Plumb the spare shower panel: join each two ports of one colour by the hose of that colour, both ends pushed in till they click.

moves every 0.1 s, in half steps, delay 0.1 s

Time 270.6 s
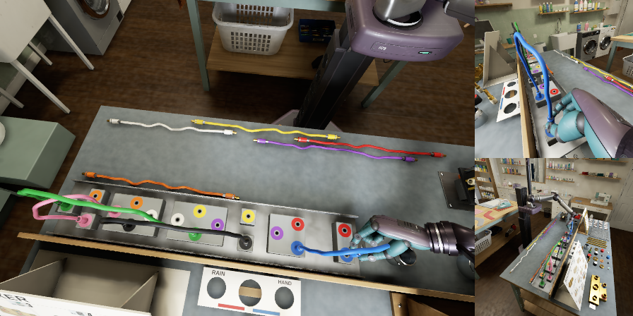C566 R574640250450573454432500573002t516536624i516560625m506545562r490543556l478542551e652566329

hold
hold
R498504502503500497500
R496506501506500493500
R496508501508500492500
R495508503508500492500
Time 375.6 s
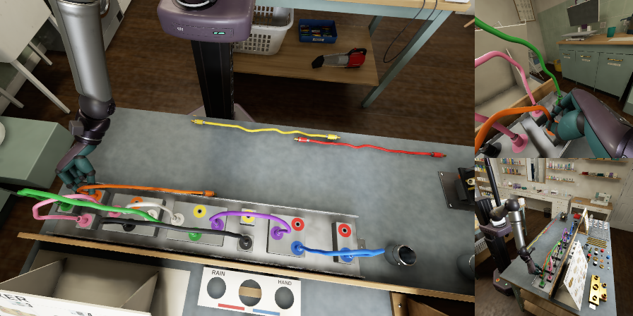C566 R401644287524570432406498465000t517538624i517556626m506545563r490543556l478542551e439531356

hold
hold
R508542508
R508544508
R509546506
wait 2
R508546508
hold
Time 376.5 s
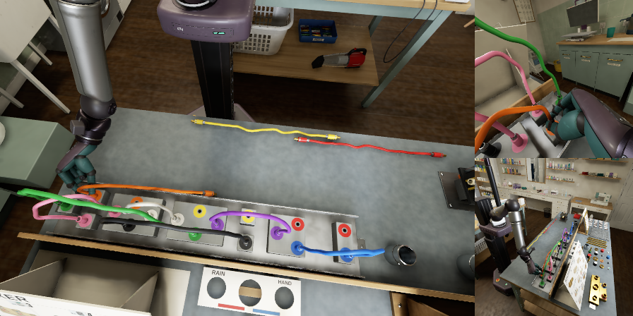C566 R401644288524569432406498465000t517538624i517557626m506545563r490543556l478542551e439531356

R508548508
R508550508
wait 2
R505526505
R502504502t504537480i507461477e512490503
R500492502t502527487i504470485m500500502r500499502l500499501e511482507
R500486502t500508496i501491495m500499503r500498506l501498505
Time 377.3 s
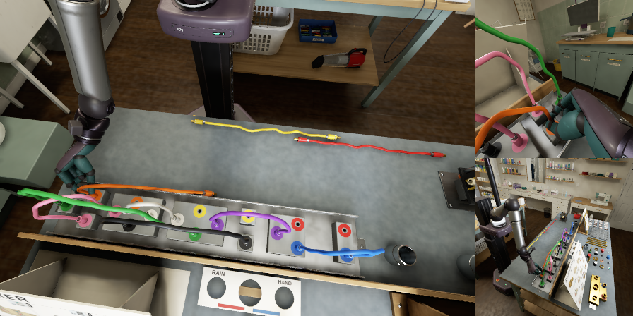C566 R401644288525571434406499465000t516538624i517557626m506545563r490543556l478542551e439530356

R500486502t499493500i499506499m500499509r500499506l500499506
Rt499491500i498509499m500499506r500499508l501498507
R500494502t499490501i498509500
R500500502t500495501i499505501m500500502r500499503l501499503
Rt500499500m500500502r500499501
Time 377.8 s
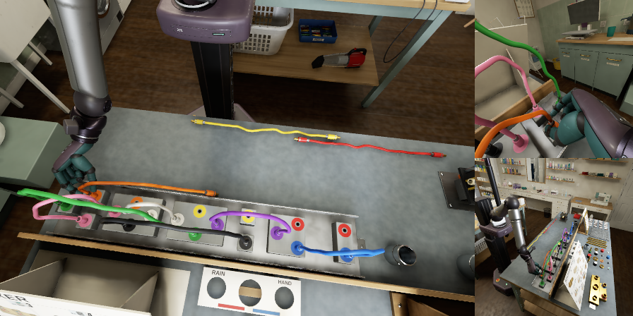C566 R401642288525572435406500465011t515528624i515565625m506544571r490541565l479539559e441527358

R500502500t500501500i500499500m500500502
Rm500500502
hold
hold
hold
hold
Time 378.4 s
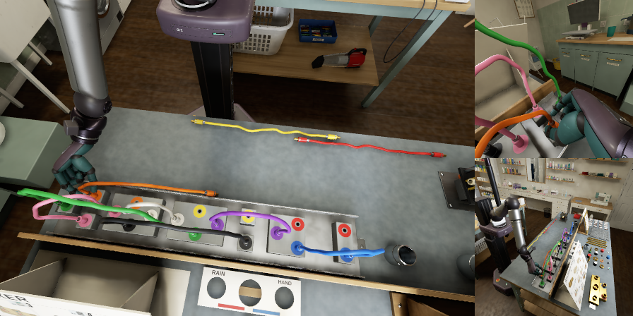C566 R401642287525572435406500465010t515529624i515565625m507544574r490540566l479539559e440528357

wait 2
R503502503t500505500i500496500
hold
R503502503t500505500i500495500
Rt500505500i501495500
Rt500504500i501495500
Rt500505500i500497500
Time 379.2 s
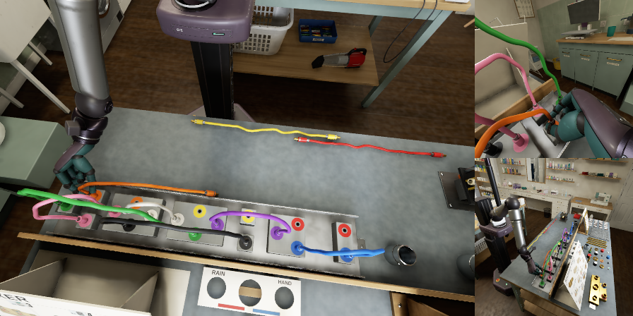C566 R401643287525572435406500465001t515535625i516560626m507544574r490540566l479539559e441528357

R502500502t500505500i500500499
Rt500508497i501491497
R502502502t502522491i504476491m500500498r500501498l500500498
R500504502t504534482i507464481m500500497r500500497l501500497
R500510502t505537480i508462478m500500497
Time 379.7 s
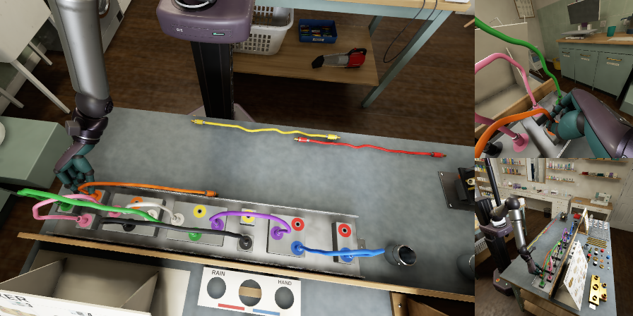C566 R401643288525572435406500465000t516538624i517558626m507544573r490540565l479539559e441528357

R500516500t504537479m500500497r500500497l501501497
R500522502m500500497r500500497
R500528502m500500497l500500498
R502534502i508463478m500500497r500501497l500500498
R502540502m500500497l500500498
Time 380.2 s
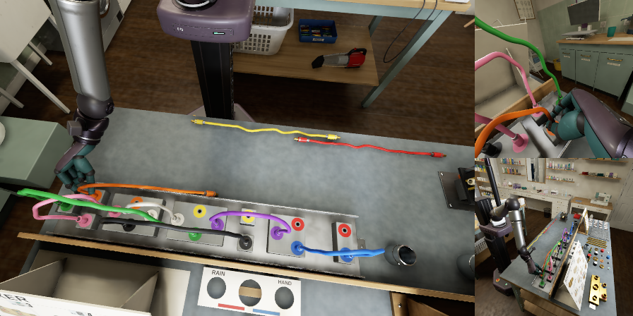C566 R401644287525571434407499464000t516538624i516557625m507544568r490540561l479540555e440530356

R502546502
R502548502m500500497r500501498l500501498
R501548504
hold
Rm500501498r500501498l500501499
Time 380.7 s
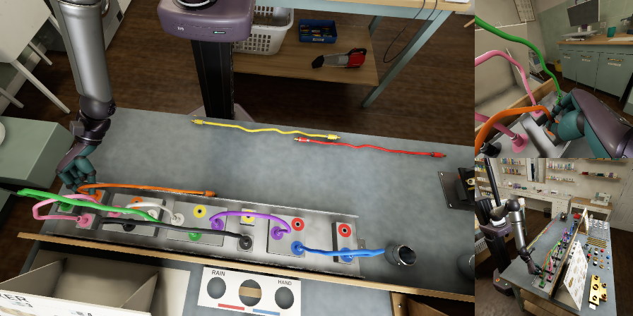C566 R401645287524570432407498464000t517538624i517556625m507544564r490542557l478541552e439531355

hold
hold
R503546503
R505546505
R505548505
R505550505
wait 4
R505552505
hold
R505554505
hold
hold
hold
R507554506
hold
hold
hold
R505528505
R503504505t504537481i506464479r500501500
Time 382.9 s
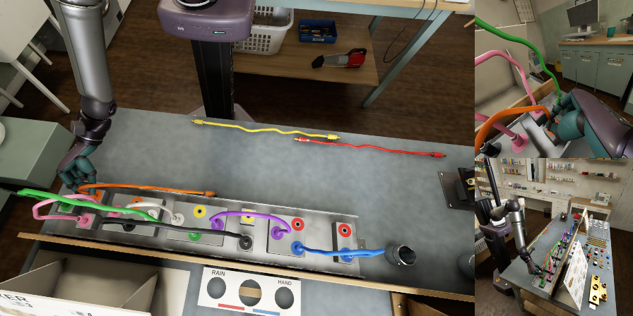C566 R401645287524569432406498465000t517538624i517556625m507545562r490542556l478542551e439532355

R502492502t502526488i504474487m500500502r500500502l500499501
R501484504t500505497i500494496m500499507r500498506l500499503
R501486504t499490501i498510500r500498505l501497506
R500486508t500487501i499512500m499499509r500498508l501498507
R493484529t500486501i499512501l501499505
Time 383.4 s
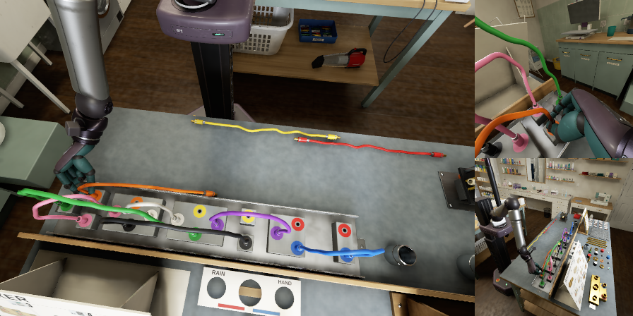C566 R401643287525572435406500465000t515536623i516559625m507544568r490541561l478540554e440528357

R492482552502498500500t500493500i500506500m500499504
R516480575509486504500t500498500i500501500m500500502l500500501e499460531
R550478585520470511500t500501500i500499500l500500501
R585480569527454516500
R603486542532446522500
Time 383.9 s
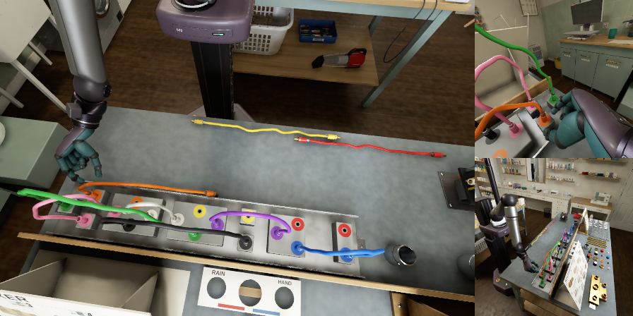C566 R403639299527576441409500458017t515524624i515569625m506543574r490540566l479539559e440521363

R611492515533442524500
R609494498533440526500
R607494490530440530500t501510498i501490498m500500499r500501499l500500499
R602494484527440533500t500501500i500499500m500501500r500501500l501500500
R603494481523440534500t501514496i502486496m500500498r500500499l500501499
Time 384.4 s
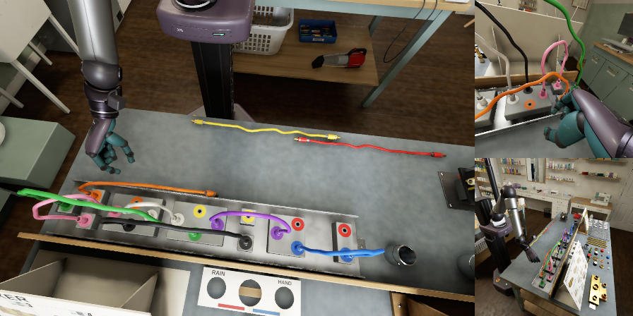C566 R426638304530592473435499424014t515527624i516567625m506543574r490540566l479539560e451512367

R601494478520442537500t499497501i499503501m500500501r500500501l500500501
R604494475516442539500
R607494473513442540500m500500501e598500494
R612496470509442541500
R615496465507442541500
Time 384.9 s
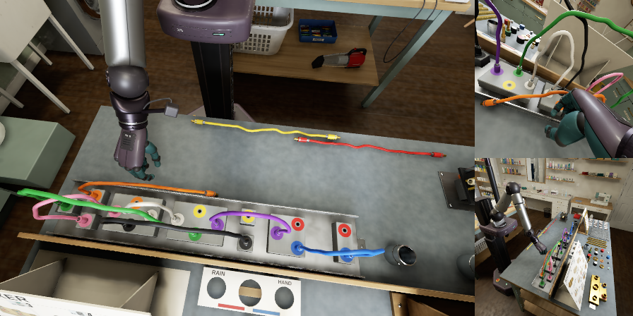C566 R448637300509600497474499403011t515528624i515566625m506544575r490540566l479539560e467509367

R619500457503444540500
R613504454500450535500
R589518463499466524500
R557530474499482514500
R527526488
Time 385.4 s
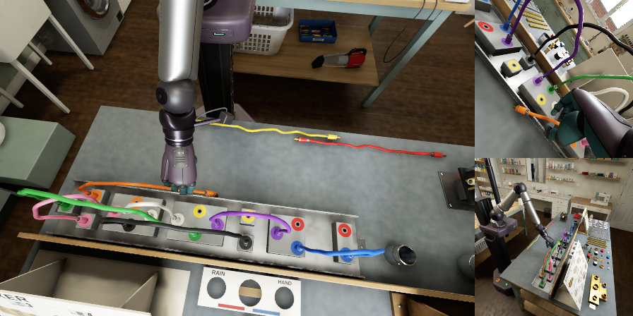C566 R472637291481598498513500401012t515527624i515566625m506544574r490540566l479539560e490513367

R509514496
hold
hold
hold
hold
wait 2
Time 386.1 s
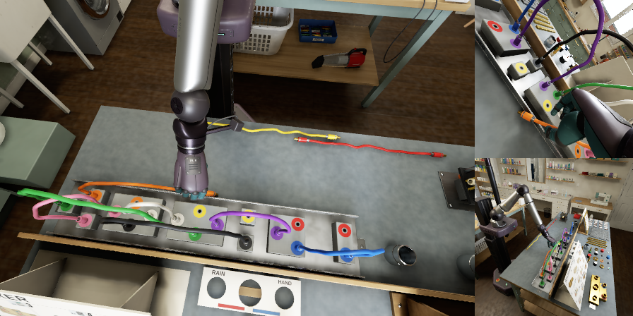C566 R475641289479598497516500401012t515527624i515566625m506544574r490540566l479539560e495517365

hold
R499504504500506498500
R501510506500512500500
R505516507498518500500
R507518506498520500500
R505522505500516500500
R502522502500510500500
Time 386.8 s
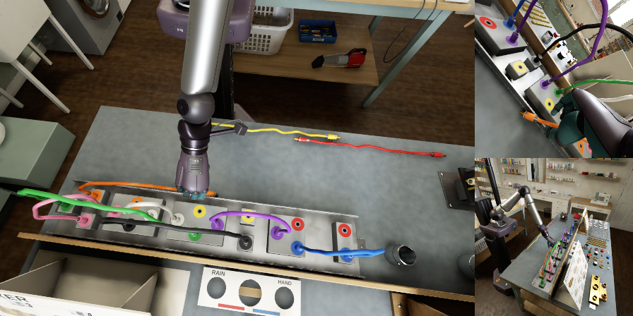C566 R476644290479598499507500400012t515527624i515566625m506544574r490540566l479539560e502521365

R497518503500506500500
hold
R500502502
hold
hold
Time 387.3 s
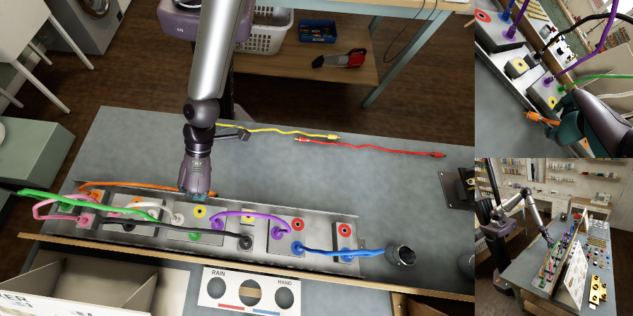C566 R476647290479598500502500400012t515527624i515566625m506544574r490540566l479539560e505524365

R500500502
R500504502
R500506502
R498508502
R498508502
R497508503
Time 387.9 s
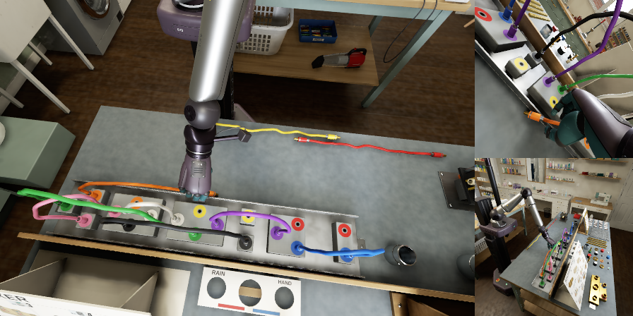C566 R476648290479598500502500400012t515527624i515566625m506544574r490540566l479539560e506525364

R497508503
R497508503
R498508502
R500508502
R500508502
